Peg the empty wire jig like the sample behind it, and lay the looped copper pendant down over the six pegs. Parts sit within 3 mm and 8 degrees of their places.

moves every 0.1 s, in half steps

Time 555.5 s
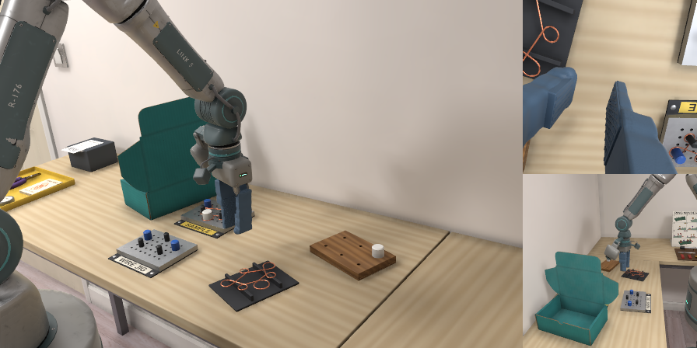C520 R476620500496600504441495581033e430487451

R612498478
R613498479498500496500
R613498479
R611498478497500498500
R611498478
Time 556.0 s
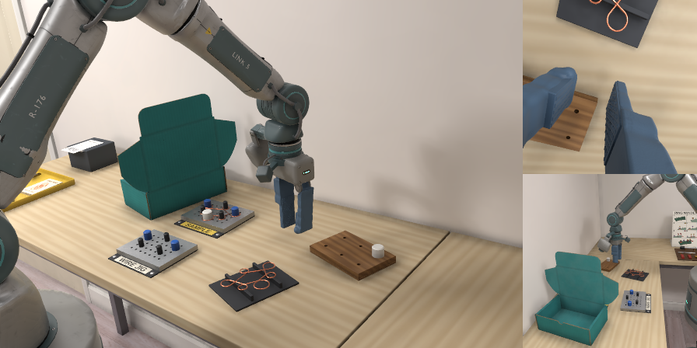C520 R503620496498600502441497581033e445496451

R611498478498500496500
R610498480
R603500480498500496500
R594508482
R578520485
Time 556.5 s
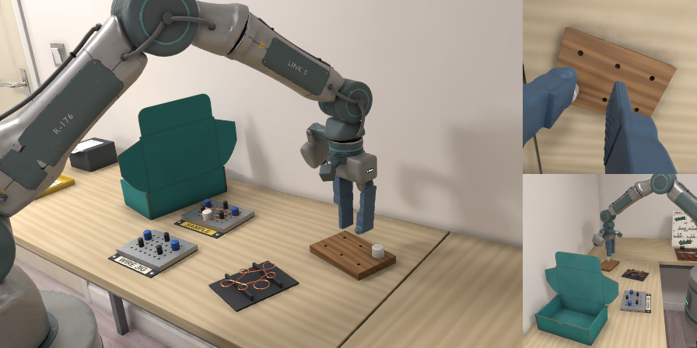C520 R534621490499600500441499581033e461510450

R563532489
R536536494
R514530498500500497500
R500514500
hold
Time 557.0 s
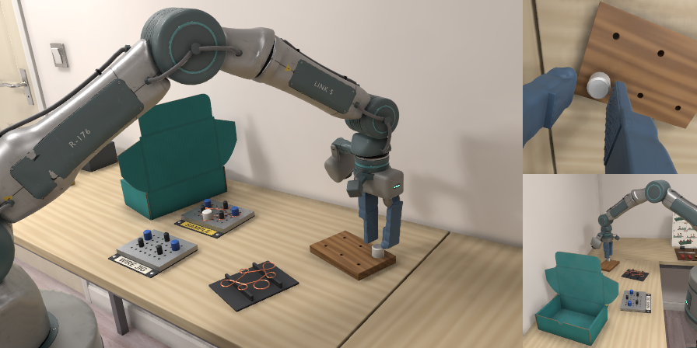C520 R543629488500600500441500581033e468519451

R497498500
hold
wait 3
R494496501
hold
hold
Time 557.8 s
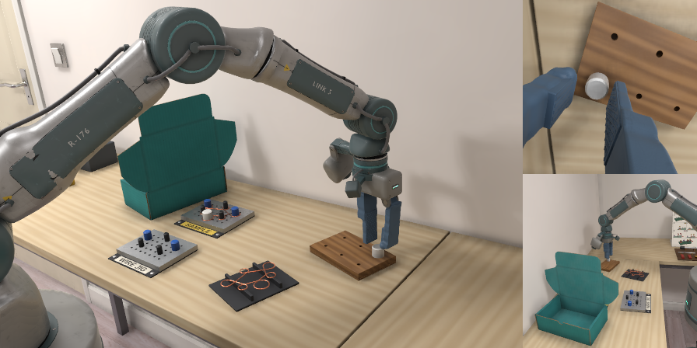C520 R543629489500600500441500581033e467519451

hold
R499504502
R498512503
R497520500
R498522499
R500518497
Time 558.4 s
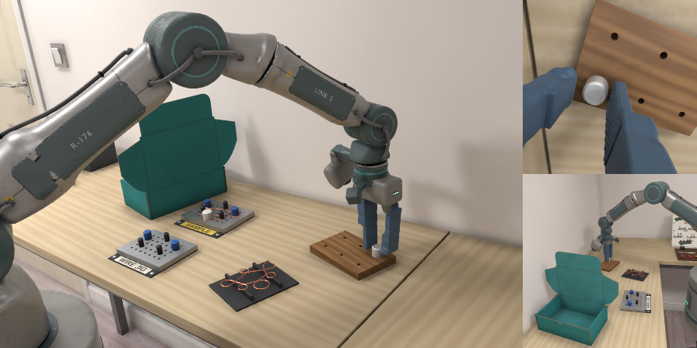C520 R543633489500600500441500581033e469521452

R498512499
hold
hold
hold
R498498499500500500468
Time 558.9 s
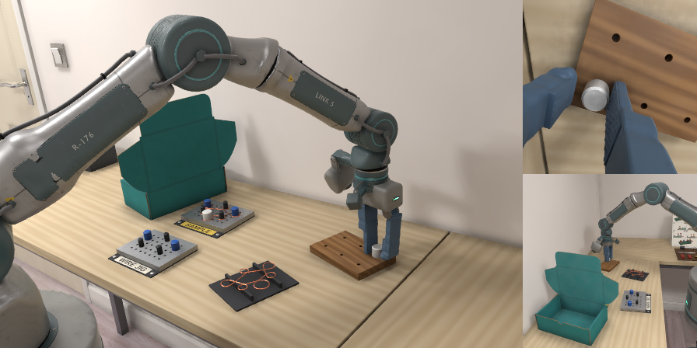C520 R543635489500600500441500581033e469522452

hold
hold
R497496500
hold
R497488500
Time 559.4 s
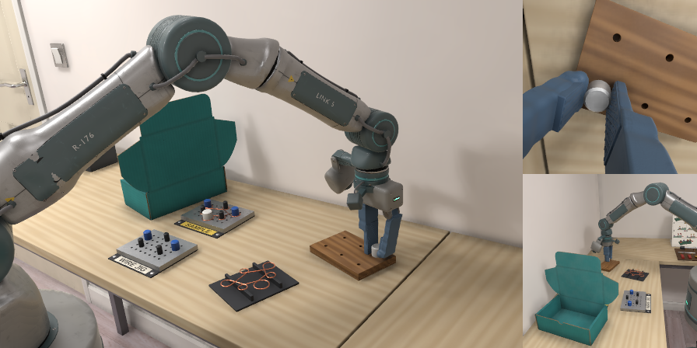C520 R543635489500600500441500581022e469522452

R497478500
R497466500
R493458500
R475446504
R454442509500502500500
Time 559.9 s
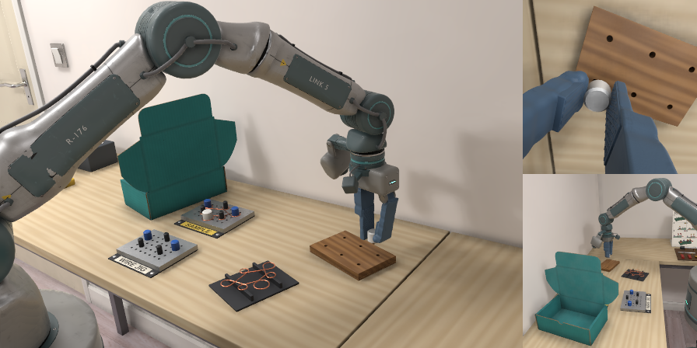C520 R541625489500600500441500581022e466517451

R445456511500508500500
R443476511499516502500
R439492511499526502500
R432494513500532500500
R412496517500534500500
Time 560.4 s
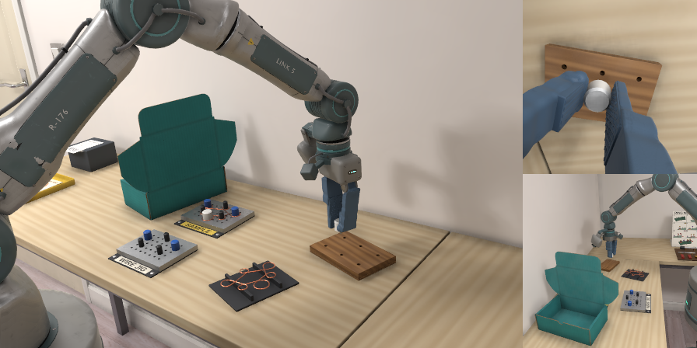C520 R524621492500600500459500591022e456505451

R397496519500534500500
R389496521500534500500
R387496521500534500500
R388498521499534502500
R390498520502534502500
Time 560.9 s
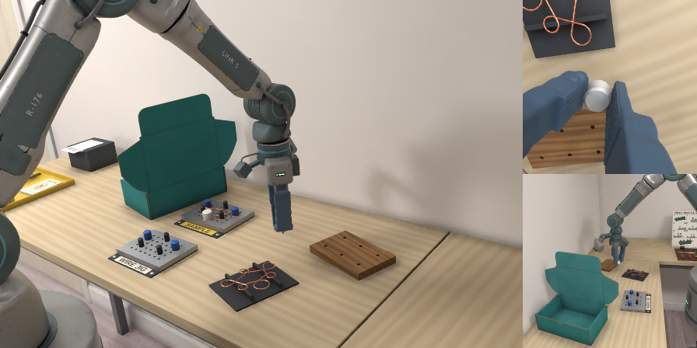C520 R496620498500600500490500599022e441494452

R390498521502534502500
R388498519500534500500
R388498521500534500500
R389498522500534502500
R390498520500534502500
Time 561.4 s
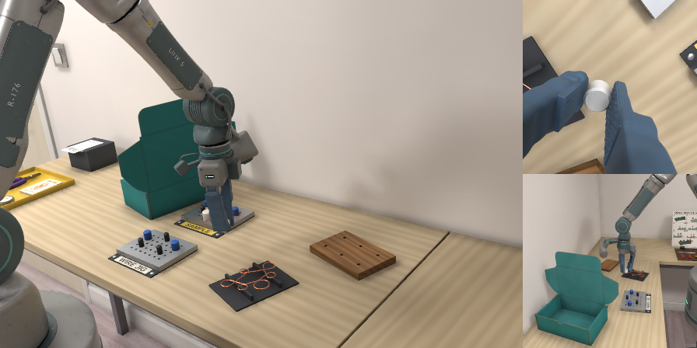C520 R467621503501600500521500598022e426487454

R390498520500534502500
R389498519500534502500
R391496519501536502500
R404498517501536502500
R419500515501534502500
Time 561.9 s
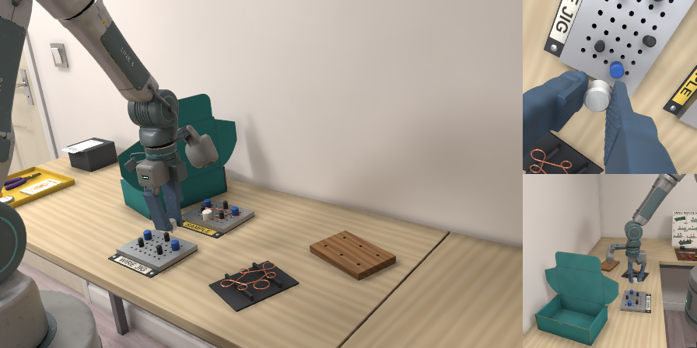C520 R440621508501600500551500586022e412483455

R436504512501530502500
R444508509501524502500
R447520508501514502500
R448532507
R464536506
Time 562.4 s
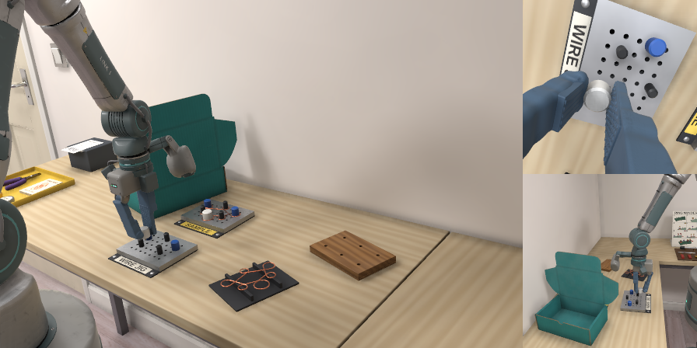C520 R425626511500600499563500578022e407483459

R484530503
R496516498
hold
R500496497
hold
hold
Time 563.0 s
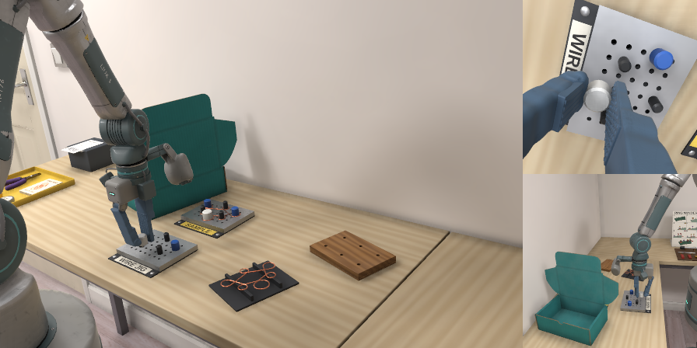C520 R424630511500600500563500578022e407485462

hold
R502498496
hold
hold
hold
R500504497
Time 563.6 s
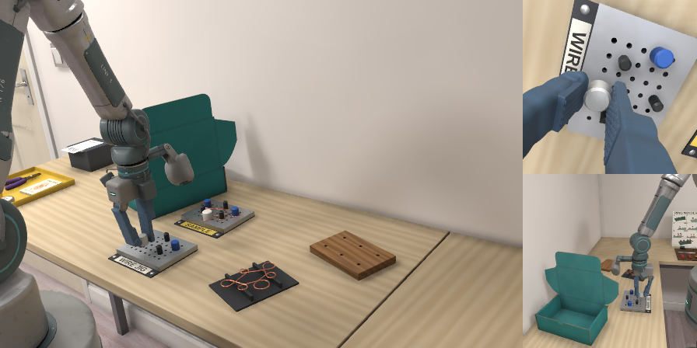C520 R424630511500600500563500578022e407485462

R500510497
R500514497
R499514498
R499512498
R500510497
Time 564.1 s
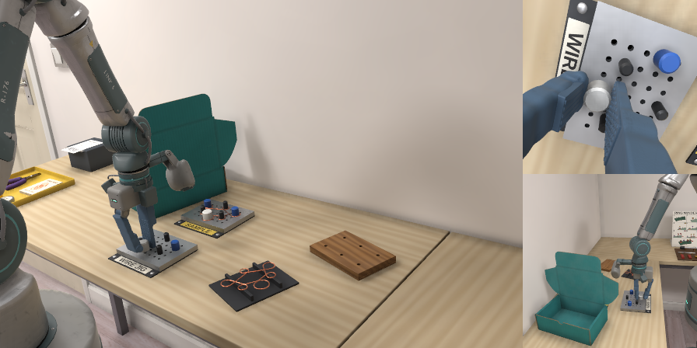C520 R424633511500600500563501578022e408487465

R500510497
R499510498
R499504498
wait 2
R500498497500500500521
R502498499
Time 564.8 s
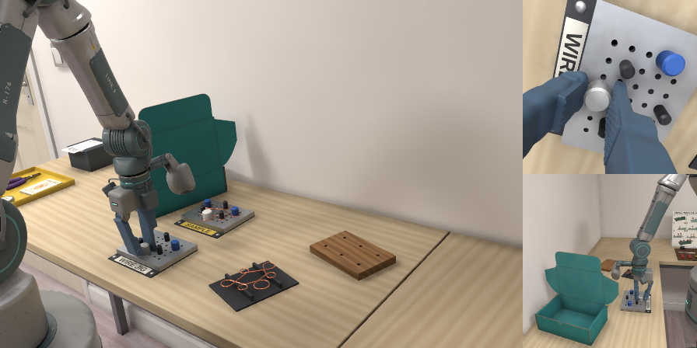C520 R424635511500600500563500578022e409488466

hold
hold
hold
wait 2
R499496498
R499488498
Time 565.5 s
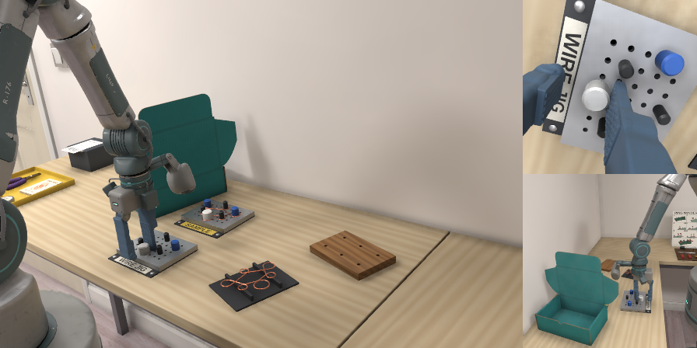C520 R424635511500600500563501578043e409488467

R500478497
R503460495
R509440493
R520436484
R536452474502498499500
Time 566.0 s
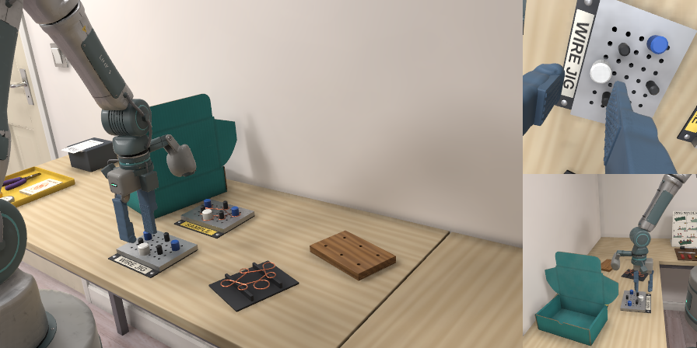C520 R427623509500600500562500578043e407483458

R543472471502488499500
R537486473502474499500
R534492475502464499500
R537494473503462498500
R546494467503462498500
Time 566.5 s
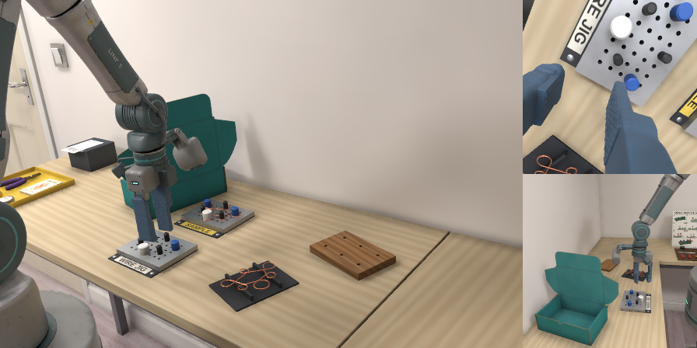C520 R437621503500600502543498590043e410480451

R554496460501462497500
R563496457501460497500
R564496456504460499500
R563496456504462499500
R563498456502462498500
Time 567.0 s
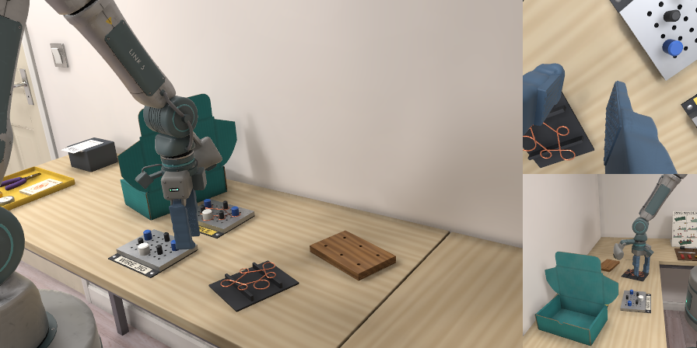C520 R454620492500600506505494600043e416480445

R564498457502462498500
R562498455502460500500
R561496456502460500500
R560496458502460500500
R553498462502462500500
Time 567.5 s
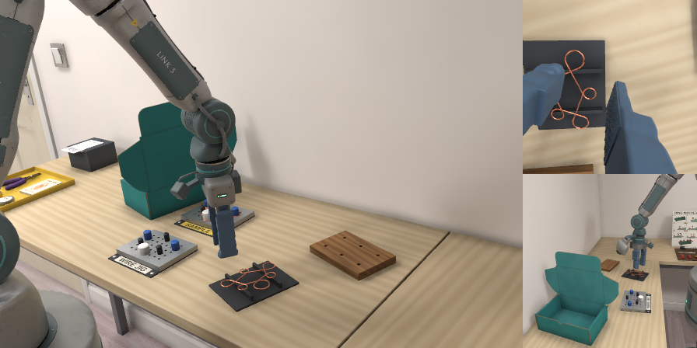C520 R471620481497600508470492595043e424481440

R543500469502462499500
R533502475503464499500
R528502479502466501500
R532512478502474501500
R539526473
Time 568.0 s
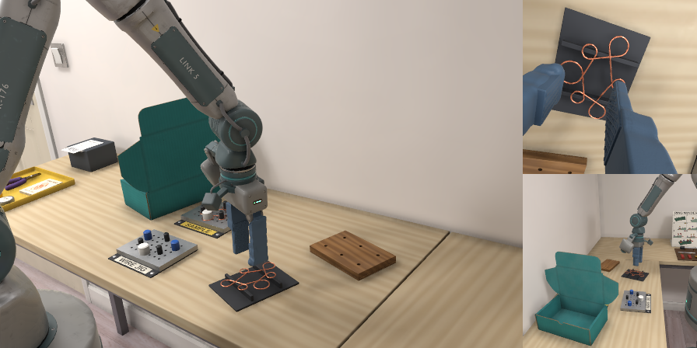C520 R479621475494599509445489583043e432483438

R536534475
R519534484498500499500
R506522494
R498508499
hold
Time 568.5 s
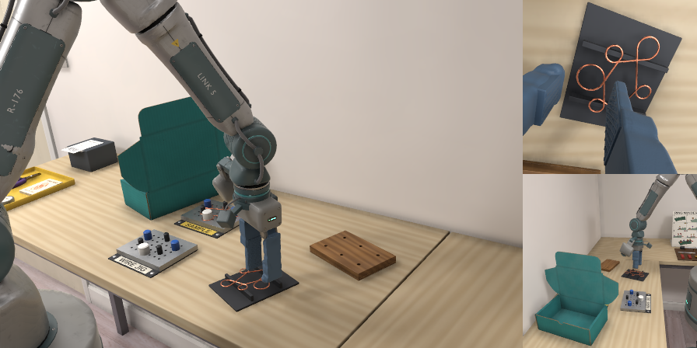C520 R485628472494599508444490582043e439487439

R498498499
hold
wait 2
R496498502
hold
hold
